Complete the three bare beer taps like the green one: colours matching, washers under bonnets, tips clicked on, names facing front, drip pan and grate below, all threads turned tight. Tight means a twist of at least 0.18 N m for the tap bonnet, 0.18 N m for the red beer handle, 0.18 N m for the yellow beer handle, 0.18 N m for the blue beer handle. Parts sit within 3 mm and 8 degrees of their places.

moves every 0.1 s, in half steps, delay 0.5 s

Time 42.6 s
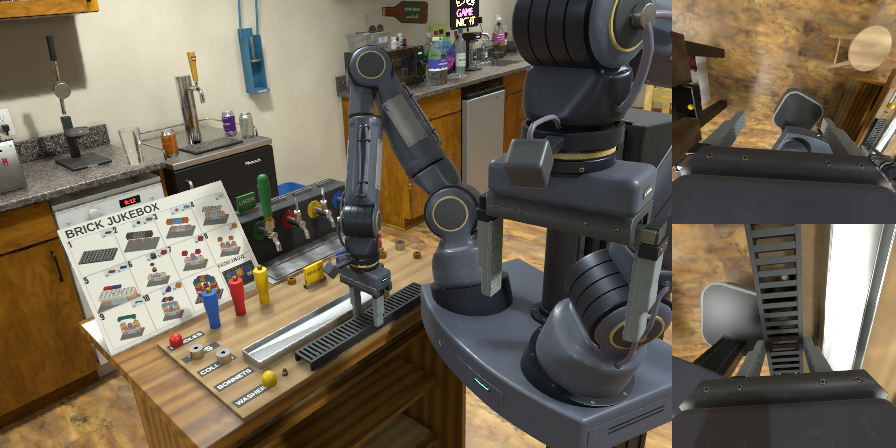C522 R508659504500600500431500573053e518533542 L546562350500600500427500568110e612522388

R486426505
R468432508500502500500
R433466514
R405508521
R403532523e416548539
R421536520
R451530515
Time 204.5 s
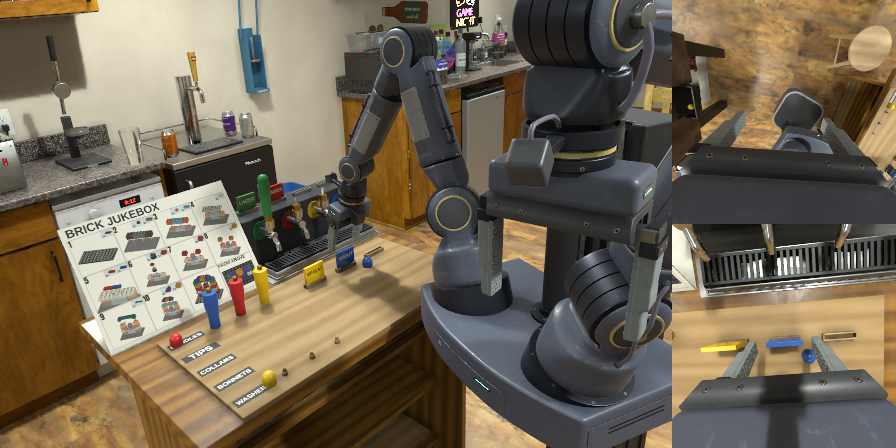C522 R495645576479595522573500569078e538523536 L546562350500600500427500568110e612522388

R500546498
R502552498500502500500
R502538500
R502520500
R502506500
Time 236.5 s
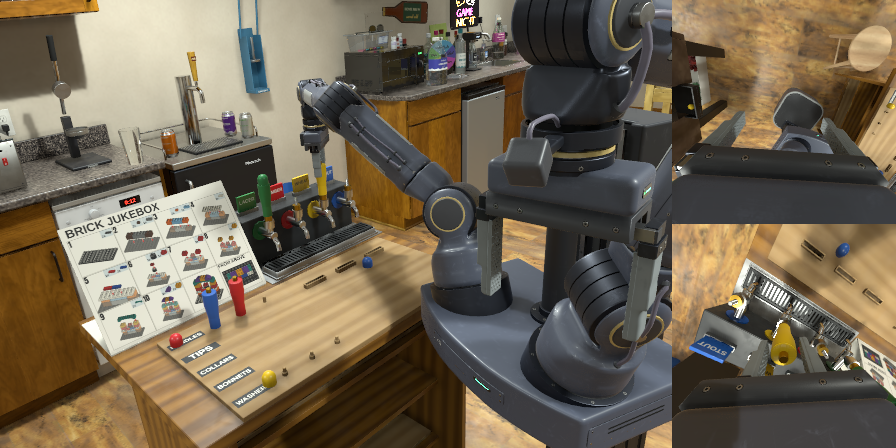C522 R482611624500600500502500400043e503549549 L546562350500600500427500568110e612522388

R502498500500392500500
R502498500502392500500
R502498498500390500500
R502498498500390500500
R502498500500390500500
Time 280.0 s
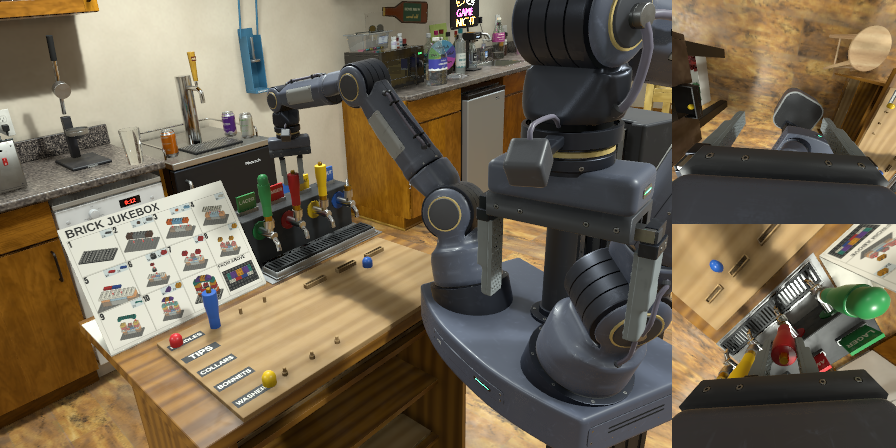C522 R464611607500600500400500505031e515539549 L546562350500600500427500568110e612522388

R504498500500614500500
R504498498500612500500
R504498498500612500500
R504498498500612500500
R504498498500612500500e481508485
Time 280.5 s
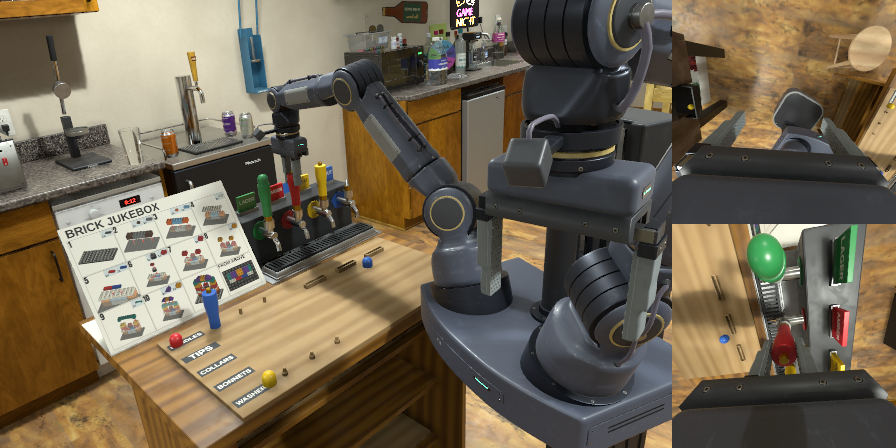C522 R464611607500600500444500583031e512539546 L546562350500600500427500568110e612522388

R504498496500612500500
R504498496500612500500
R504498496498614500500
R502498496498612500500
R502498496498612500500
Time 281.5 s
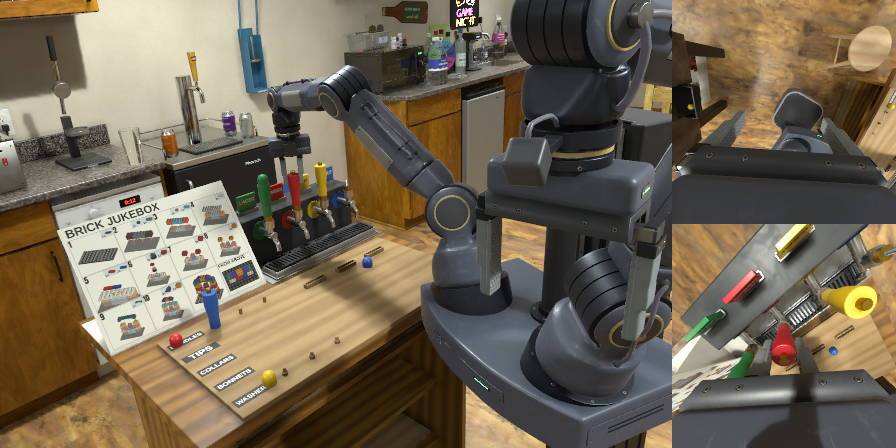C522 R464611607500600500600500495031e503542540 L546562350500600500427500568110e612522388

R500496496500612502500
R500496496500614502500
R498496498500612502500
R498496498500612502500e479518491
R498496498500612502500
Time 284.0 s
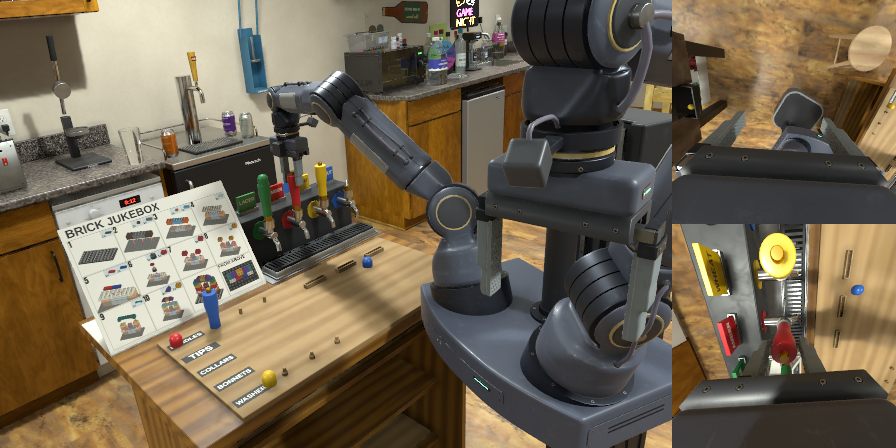C522 R464611607500600500582500442043e502543539 L546562350500600500427500568110e612522388

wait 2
R502498500500536502500
R502498500500574502500
R502498500500588502500
R502498500500584502500e483512489
R502498500500562502500
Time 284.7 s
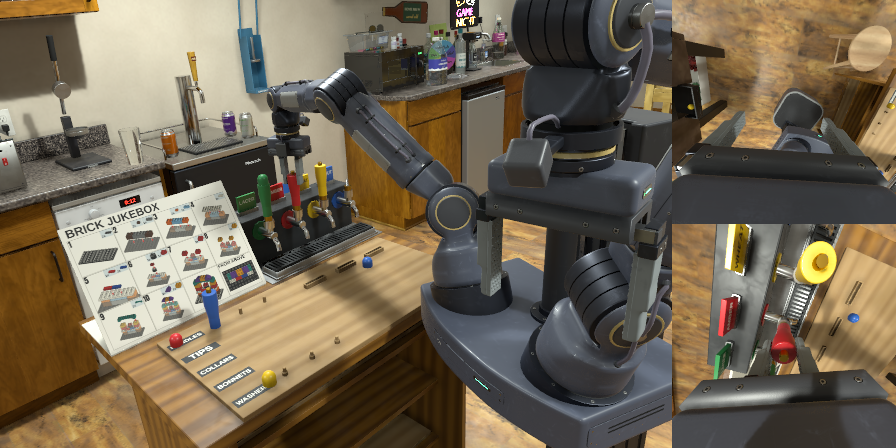C522 R464610607500600500592500460031e502543539 L546562350500600500427500568110e612522388

R502498498500540502500
R504498498500530502500
R504498498500528502500
R504498498500528500500
R504498498500528500500
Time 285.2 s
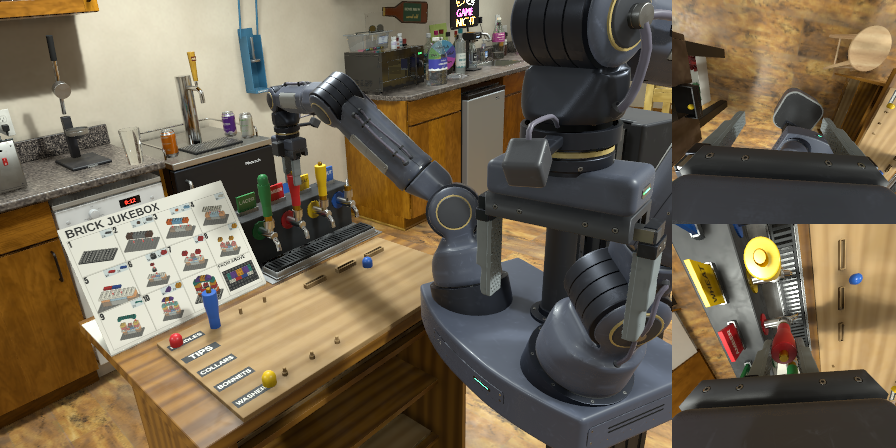C522 R464610607500600500549500413031e499545537 L546562350500600500427500568110e612522388

R504498498500528500500
R504498498500528500500
R504498498500522500500
R504498498500516500500
R504498500500498500500
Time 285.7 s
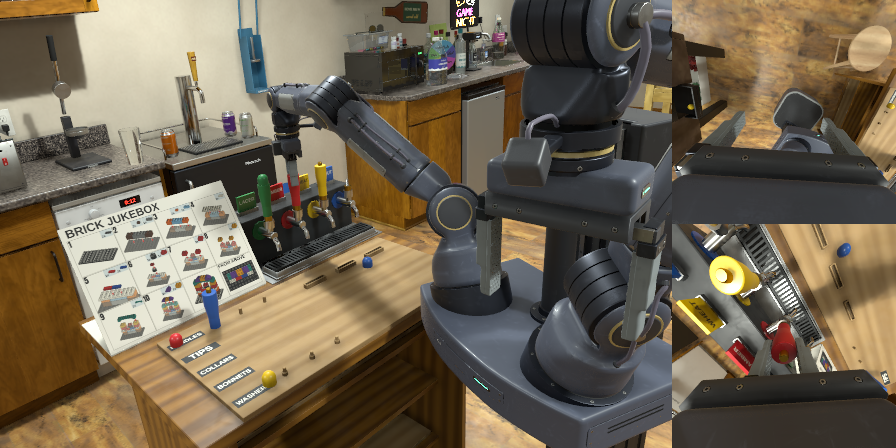C522 R464610607500600500525500403031e498546537 L546562350500600500427500568110e612522388

hold
hold
hold
hold
R502498498500498500517
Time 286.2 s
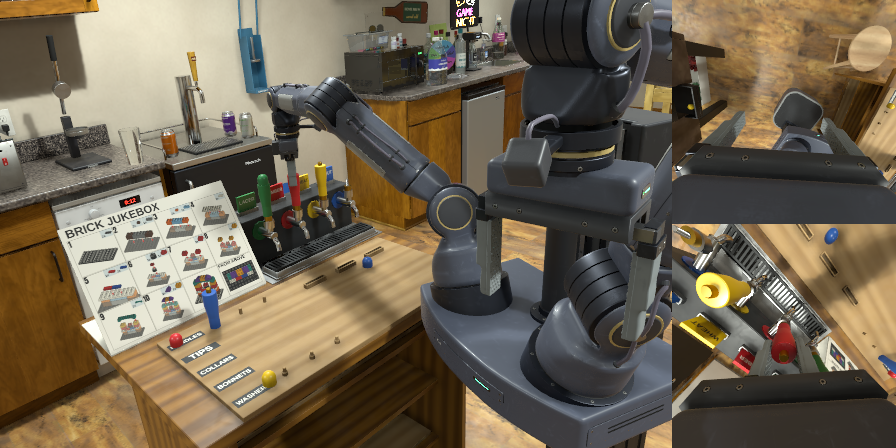C522 R464610607500600500506500400031e497547536 L546562350500600500427500568110e612522388

hold
hold
hold
hold
R504498500
hold
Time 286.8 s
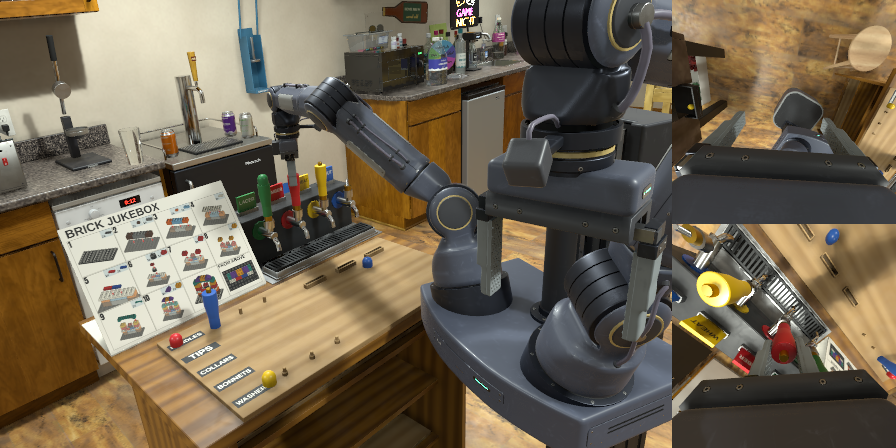C522 R464610607500600500508500400031e497547536 L546562350500600500427500568110e612522388

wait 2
R502470500500490500500
R500438496500478500500
R497406486500466502500
R490394470500458500500
R477404445500452500500
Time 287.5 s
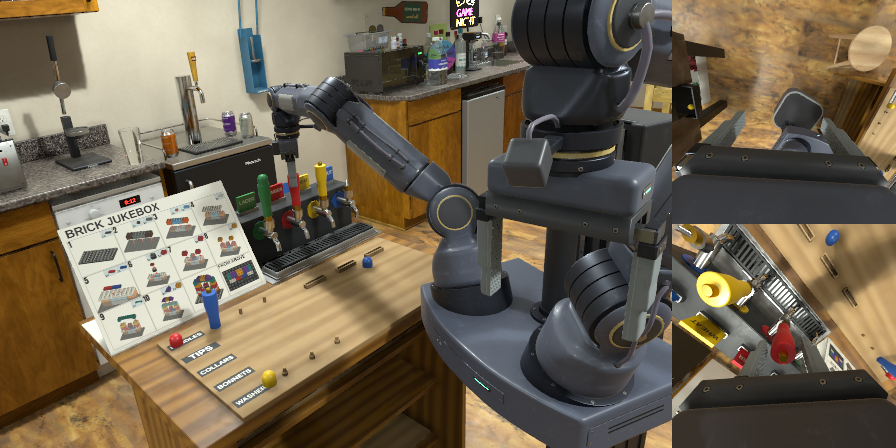C522 R464610607500600500509500400048e497547536 L546562350500600500427500568110e612522388

R463436420500452500500
R454484400500452500500
R452526395500454500500e504474432
R452550395500454500500
R452560399500454500500
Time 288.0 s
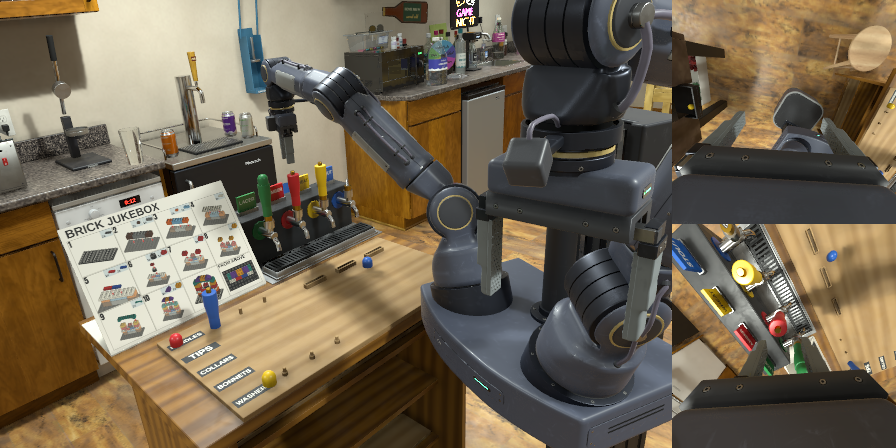C522 R461589600500600500540500408048e503541535 L546562350500600500427500568110e612522388

R454562402500454500500
R457562404500454500500
R454562400498454500500
R454562400498454500500
R454562402500458500500
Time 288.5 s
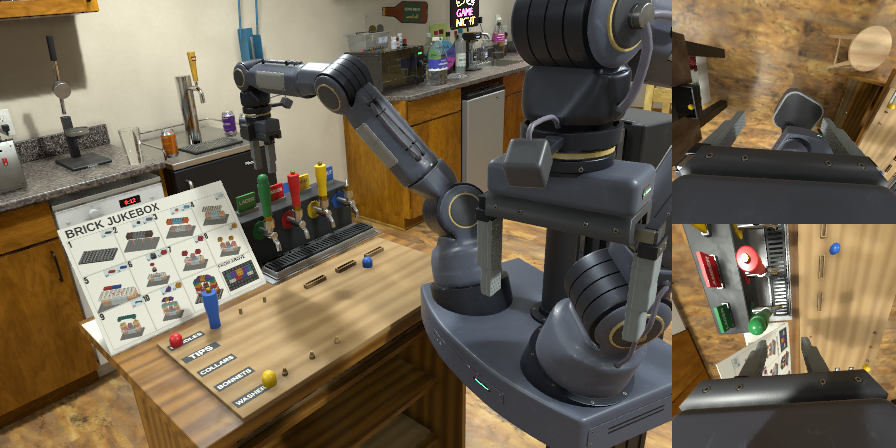C522 R447595573500600500575500434048e505534519 L546562350500600500427500568110e612522388

R455562404500464502500
R452564401500476502500
R455562404500490500500
R455564404
R459564412
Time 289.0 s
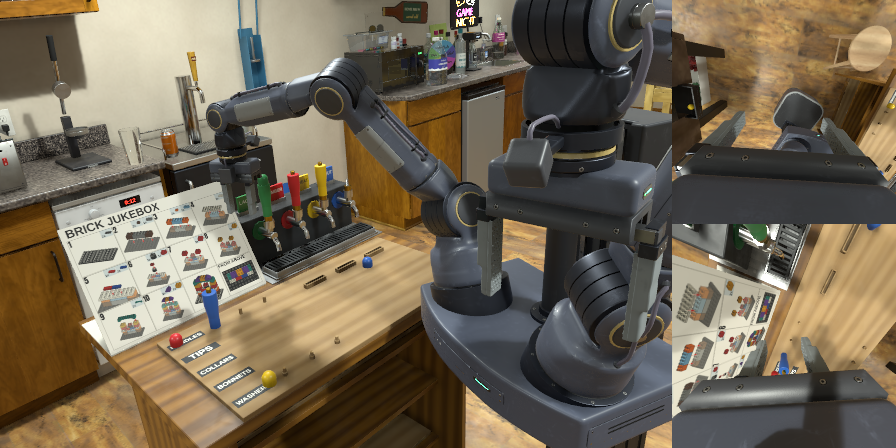C522 R436611549500600500595500468048e502535511 L546562350500600500427500568110e612522388

R470552434498500502500e474538461
R482538459
R491518482
hold
R502498502
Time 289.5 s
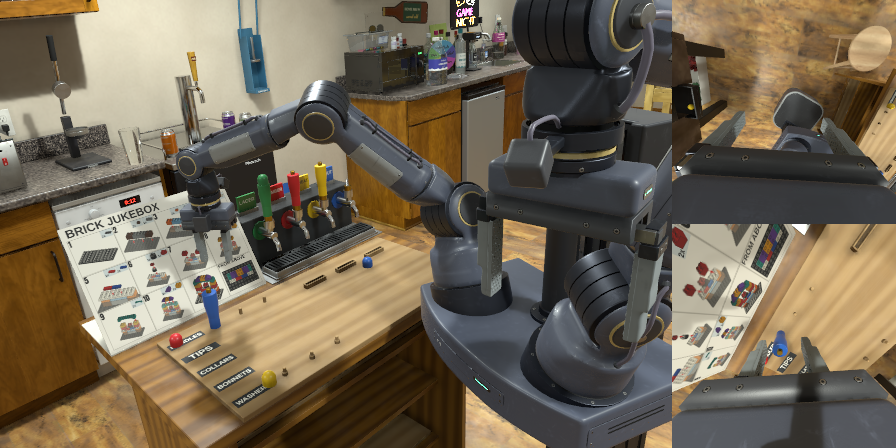C522 R423628523501600501598500483048e494543499 L546562350500600500427500568110e612522388

hold
hold
hold
R502498504
hold
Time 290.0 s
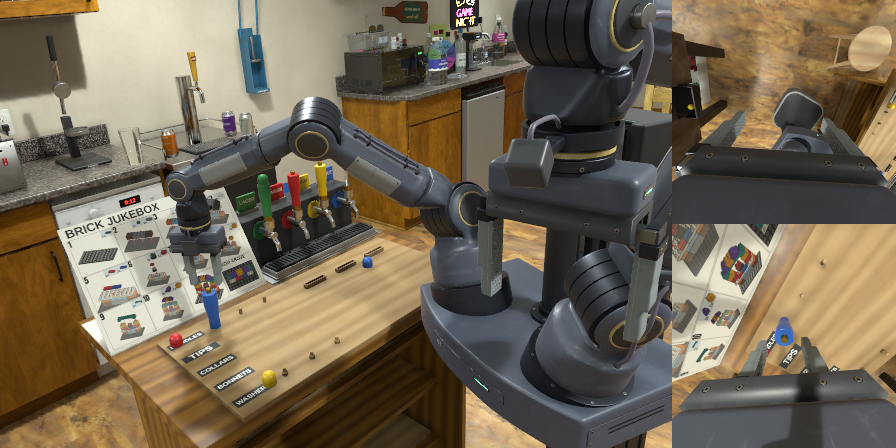C522 R420635515500600500598500483048e490549493 L546562350500600500427500568110e612522388

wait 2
R502516500
R502536500
R502548500
R500548500
R502538500500500500500
R502526502
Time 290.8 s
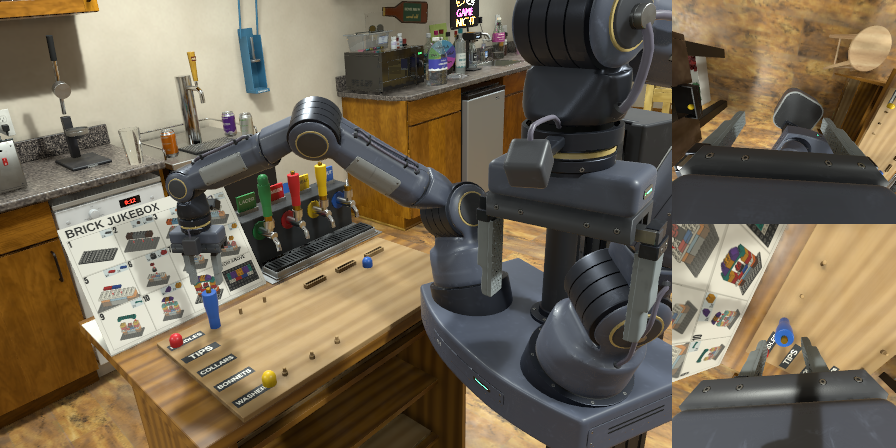C522 R420636515500600500598500483048e490550493 L546562350500600500427500568110e612522388

R502512500
hold
R502498500
R502498500500500500473
hold
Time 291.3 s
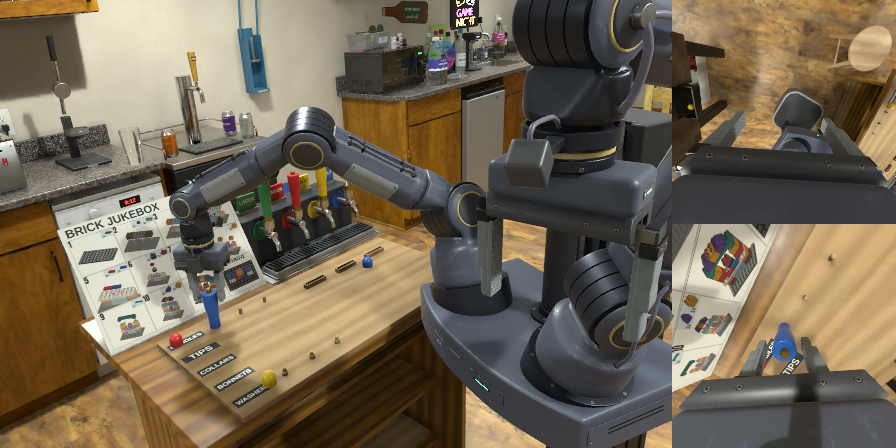C522 R420647515500600500598500483048e487554493 L546562350500600500427500568110e612522388

hold
hold
hold
R502498502
hold
hold
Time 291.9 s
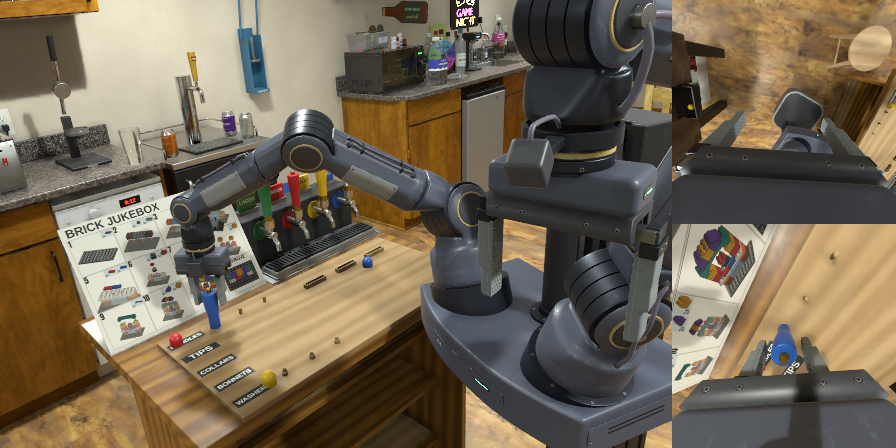C522 R420648515500600500598500482045e486555493 L546562350500600500427500568110e612522388

hold
R500470500
R502440502500498500500
R513418511500490500500
R528418528500480500500
R549428553500462500500
R571444578500446500500
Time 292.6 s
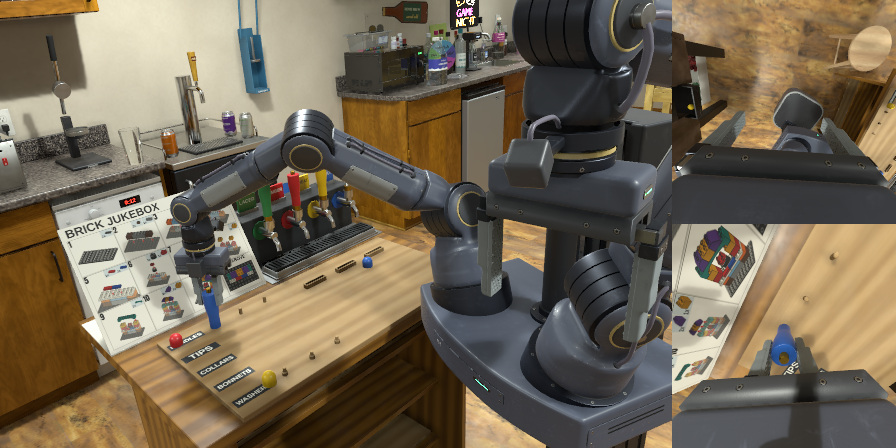C522 R420648515500600500598500482031e486555493 L546562350500600500427500568110e612522388

R583454593500436500500
R585464593500432498500
R585470593500430498500
R585472593500430500500
R585472593502432500500
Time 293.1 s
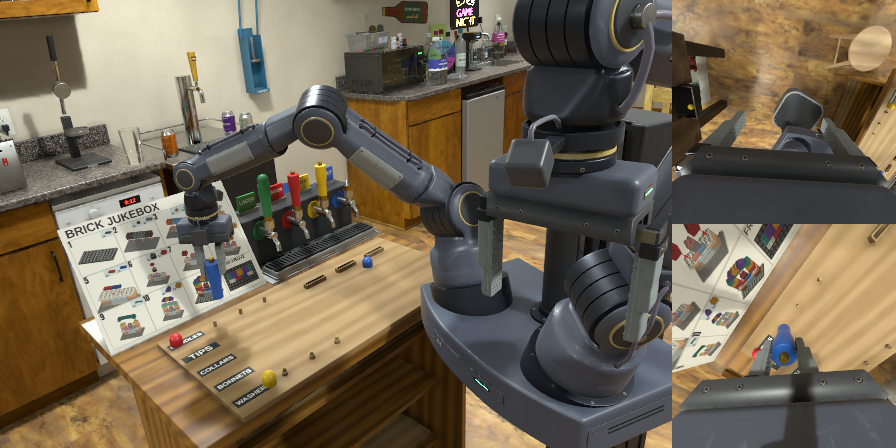C522 R427629523500600500600500504031e498539501 L546562350500600500427500568110e612522388

R587472593502432500500
R588470595500430498500
R585472593500430498500
R586472595500430500500
R585472593500430500500
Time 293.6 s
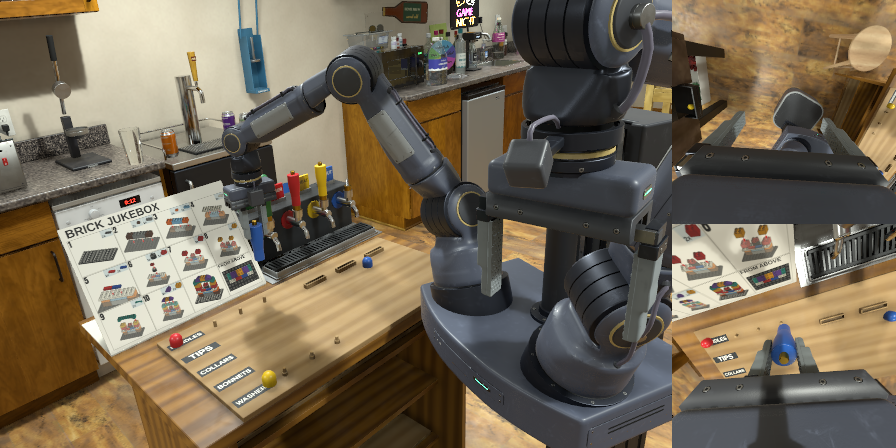C522 R447620546499600500581501558031e512528517 L546562350500600500427500568110e612522388

R588470595502428500500
R585472593502430500500
R588472595500430500500
R588472595500430500500
R586472595502428500500
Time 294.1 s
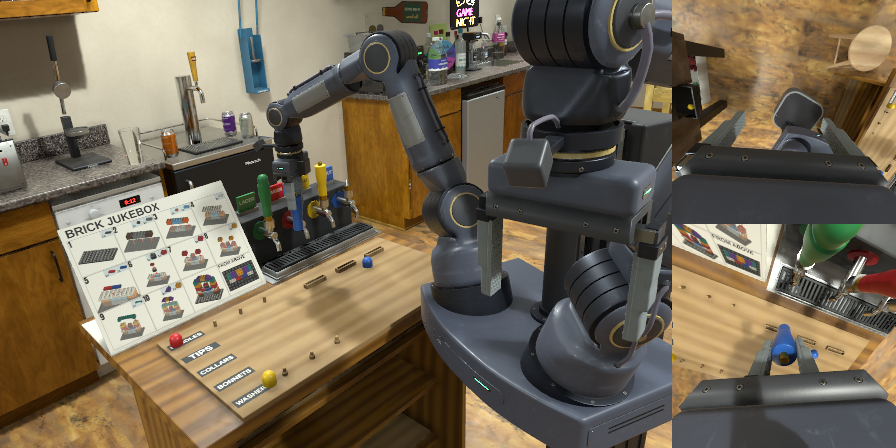C522 R470613572500600500530501595031e529523531 L546562350500600500427500568110e612522388

R584472595502430500500
R576472600502430500500
R560474607502430500500
R524480611502428500500
R488490607500430500500
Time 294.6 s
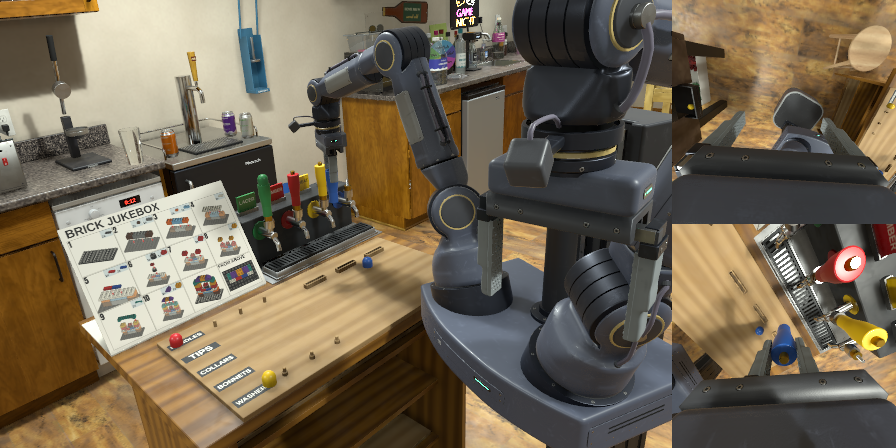C522 R493606598500600499466501594031e534523536 L546562350500600500427500568110e612522388

R461504590500432500500
R452518569502438500500
R464522540502452500500
R485520517502468502500
R496510504502484502500
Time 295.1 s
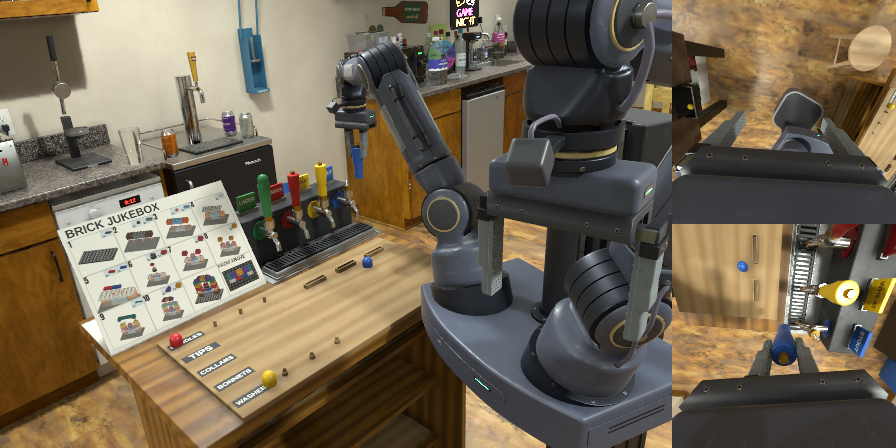C522 R509599625500600500416500554031e524533549 L546562350500600500427500568110e612522388

hold
hold
hold
R502498498
hold
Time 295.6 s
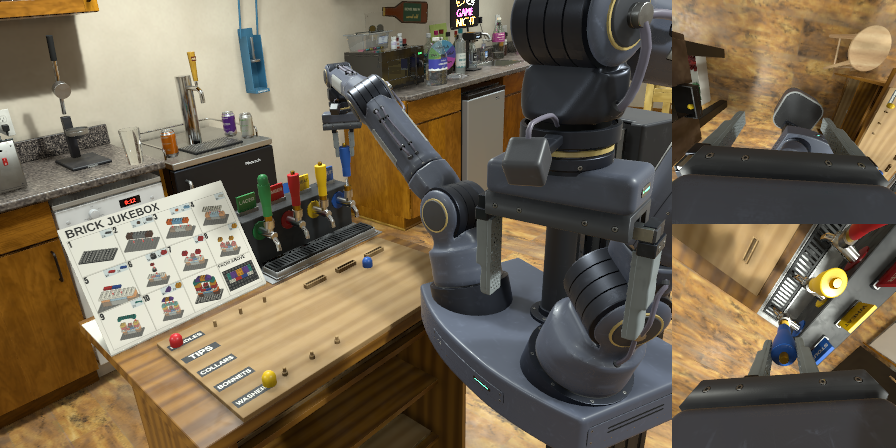C522 R501604641500600499400500508031e519550565 L546562351500600500427500568110e612522388

R502498498
R502500496
R502502496
R502506498
R502508498
R502510498
R502508498
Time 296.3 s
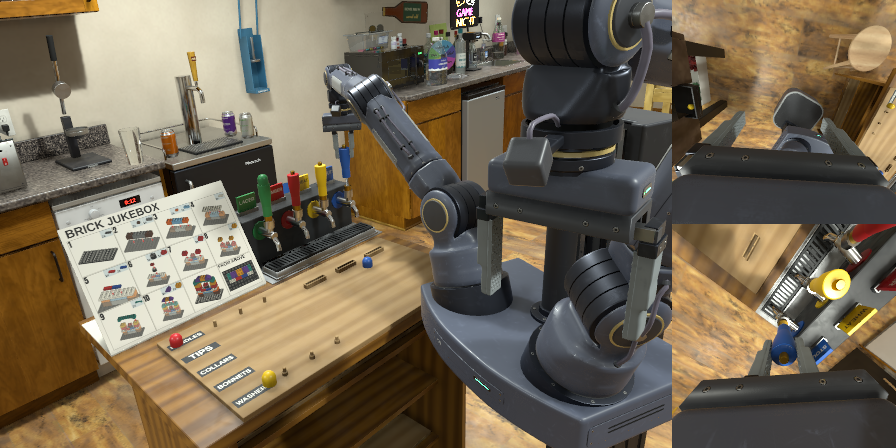C522 R500604641500600500400500506031e519550565 L546562350500600500427500568110e612522388

R502508500e492506498
R502508500
R502510498
R502510498
R500508498
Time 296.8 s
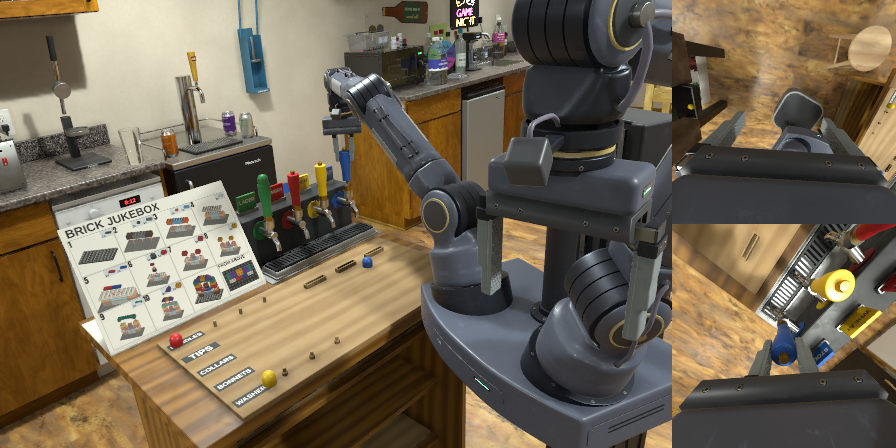C522 R500607641500600500400500506031e519550565 L546562350500600500427500568110e612522388

R502506498
R502502498
R500502498
hold
hold
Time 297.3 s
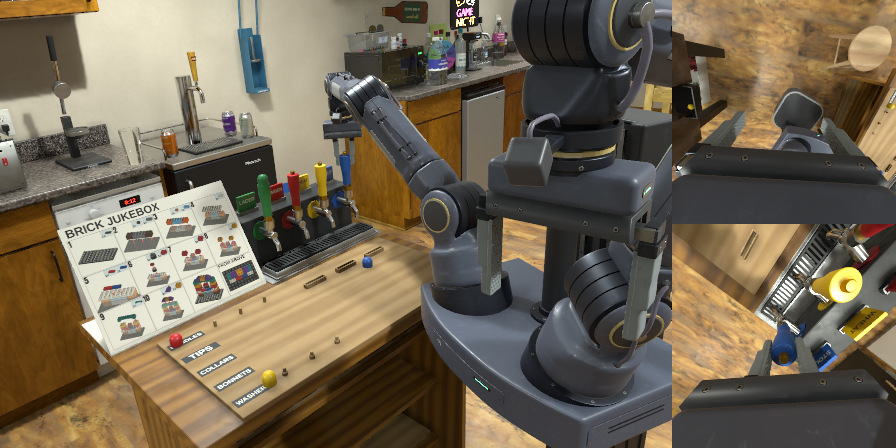C522 R500610641500600500400500506032e517551564 L546562350500600500427500568110e612522388

R500502498500546500500
R500502498500592500500
R500502498500612500500
R500502498500616500500
R500502498500612500500
R500502498500614500500e484510497
R500502498500616500500
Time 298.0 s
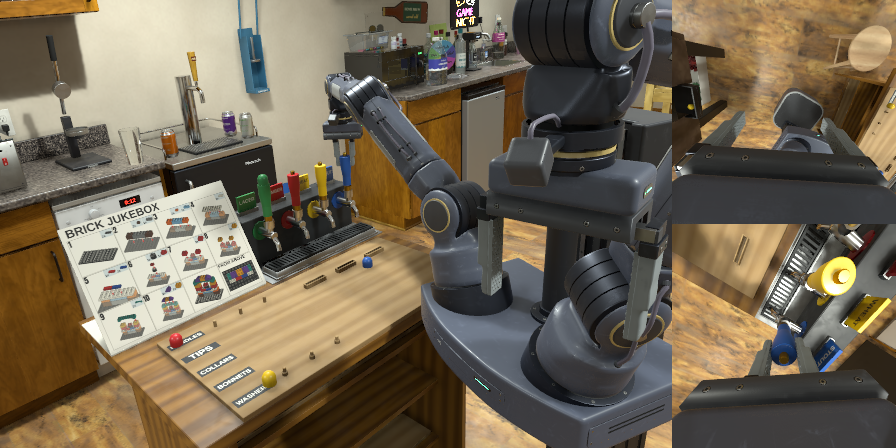C522 R501610641500600500404500528031e517551564 L546562350500600500427500568110e612522388

R500502498500614500500
R500502498500614500500
R500500498500616500500
R500500498500612502500e486510497
R500500498500614502500
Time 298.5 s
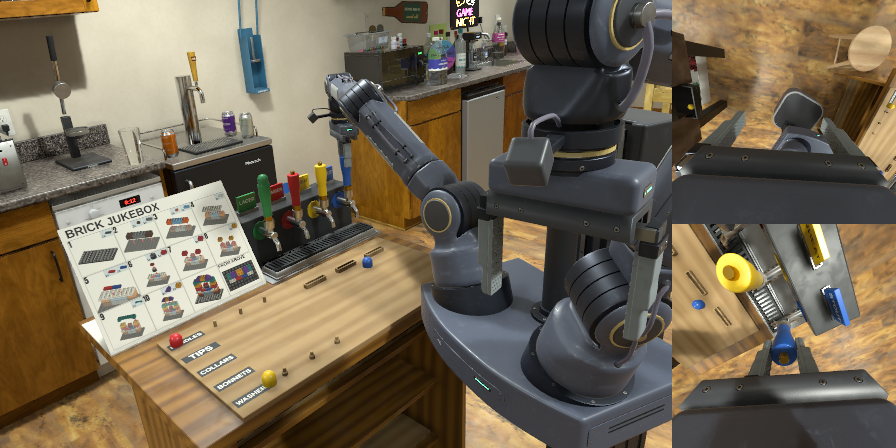C522 R501610641500600500476500597031e514553564 L546562350500600500427500568110e612522388

R500500498500612500500
R500500498500612500500
R500500498500614500500
R500500498500612500500e488510497
R500500498500612500500
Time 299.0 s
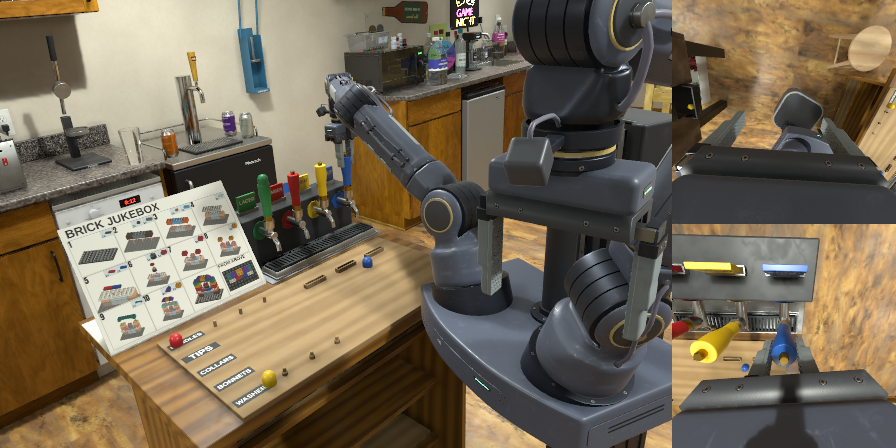C522 R501610641500600500580500561031e511555564 L546562350500600500427500568110e612522388

R500500498500612500500
R500500498500612500500
R500500498500614500500e490514499
R500500498500614500500
R500500498500614500500
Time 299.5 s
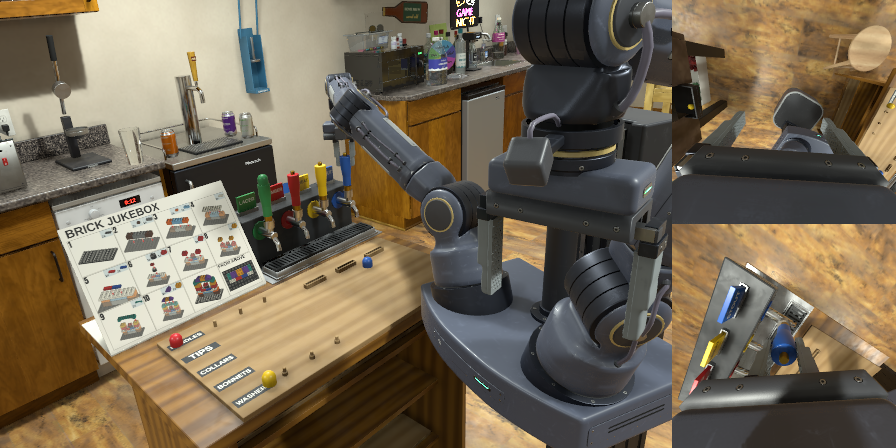C522 R501610641500600500592500462031e509558564 L546562350500600500427500568110e612522388

R500500498500614500500
R500500498500612500500e490512499
R500500498500614500500
R500500498500612500500
R500500498500612500500
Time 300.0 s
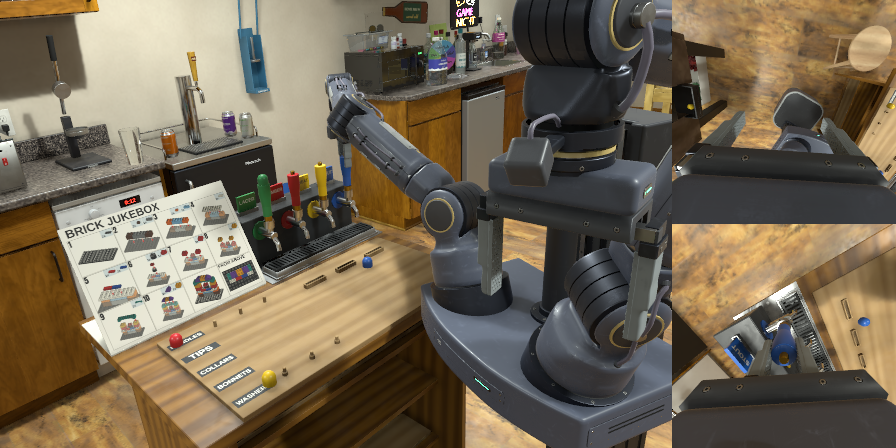C522 R501610641500600500513500401031e507560564 L546562350500600500427500568110e612522388

R500500498500610500500e492512500
R500500498500584500500
R500500498500558500511
R502500498500534500500e488522503
R500500498500510500500e482536505
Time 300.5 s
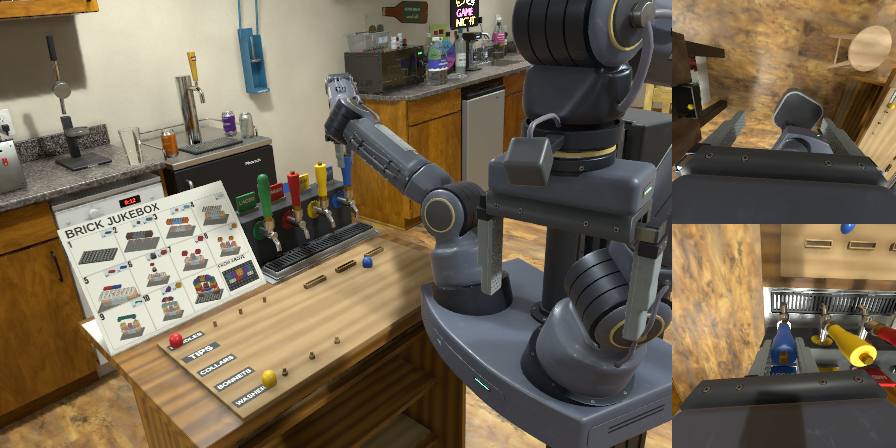C522 R501610641500600500420500440031e505562564 L546562350500600500427500568110e612522388

R500500498500460500500e488524505
R502498500500416500500
R504498500500396500500
R504498500500392500500e504494498
R502496498500394500500
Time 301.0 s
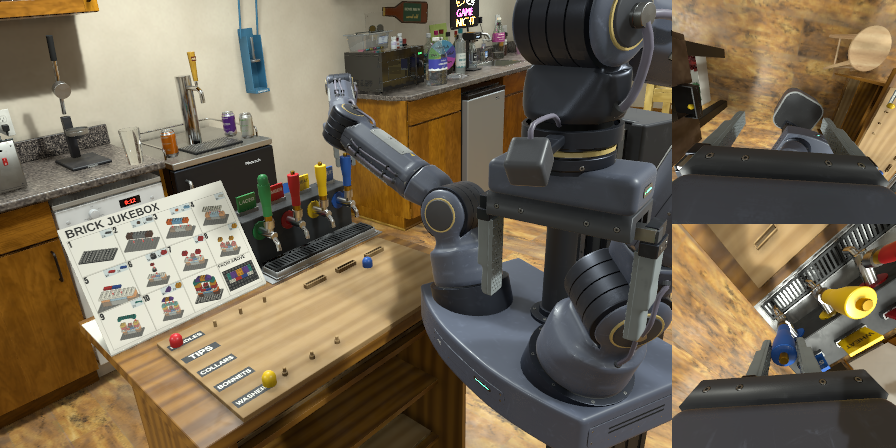C522 R500611641500600500401500483042e502567564 L546562350500600500427500568110e612522388

R502496498500390500500
R502496498500390502500e502494498
R504498500500392500500
R502500500500392500500
R502498498500392500500
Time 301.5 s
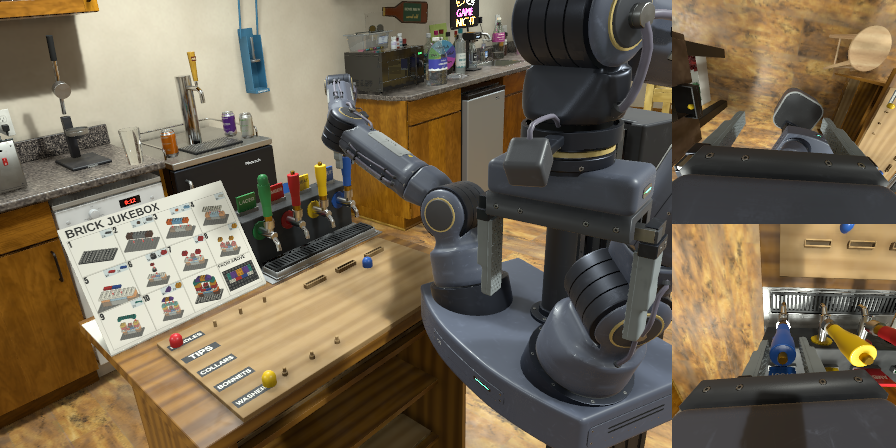C522 R500611641500600500452500412042e503567564 L546562350500600500427500568110e612522388

R502498498500394500500e502494498
R502498498500392500500
R502500500500390500500
R502498500500392500500e506494500
R502496498500392500500
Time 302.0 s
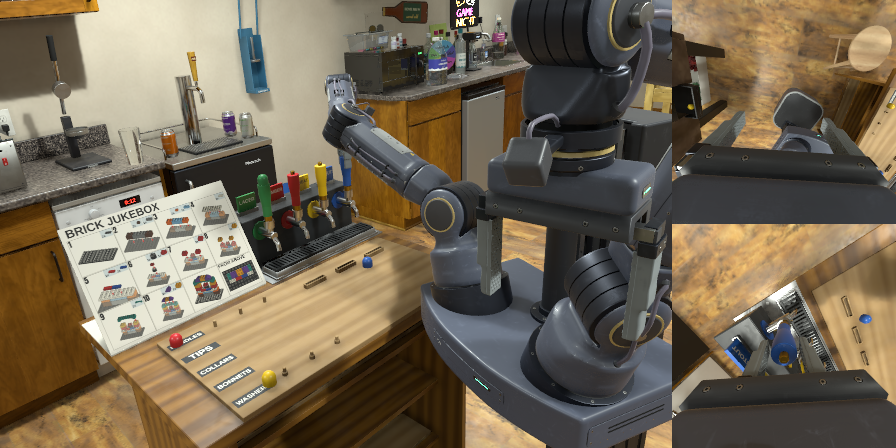C522 R500611641500600500549500413042e504564564 L546562350500600500427500568110e612522388

R502496498500394500500
R502498498500394500500e504494498
R502500498500392500500
R502498500500392500500
R504496500500392500500e506492500
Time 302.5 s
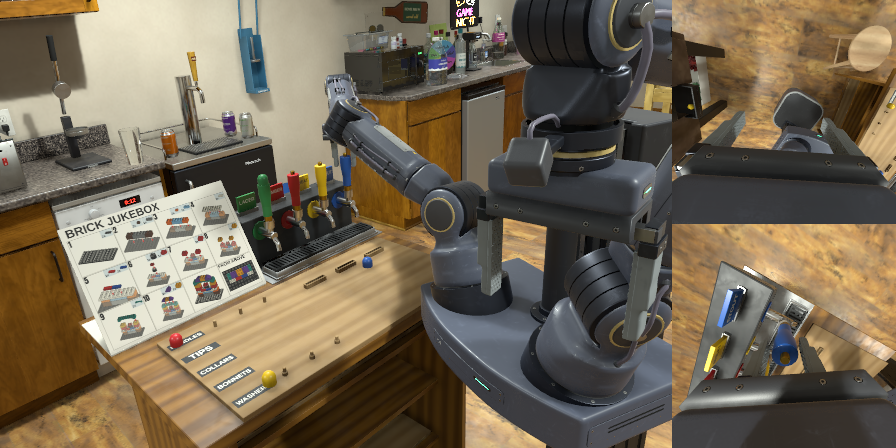C522 R500611641500600500600500495042e505562564 L546562350500600500427500568110e612522388

R504498500500392500500
R502498498500392500500
R502498498500392500500e506492498
R502498498500394500500
R502498500500390500500
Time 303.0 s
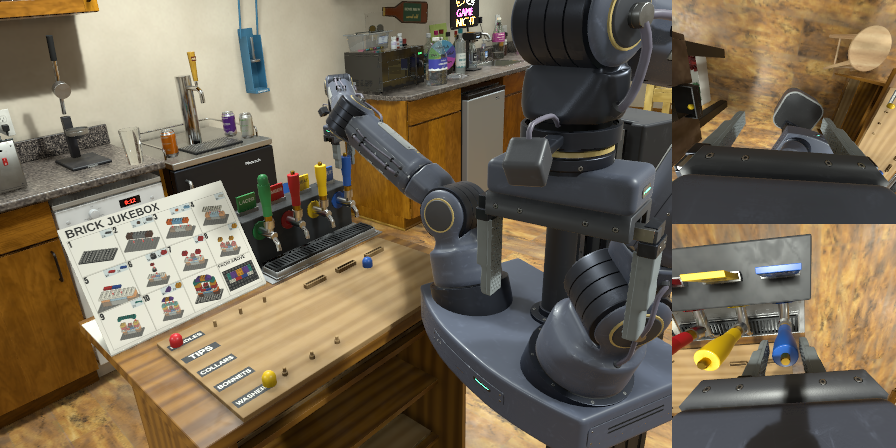C522 R500611641500600500558500582042e507560563 L546562350500600500427500568110e612522388

R502498500500392502500e506492500
R502498498500390502500
R500498498502392500500
R502498498502392500500
R502498498500400500481e506496502
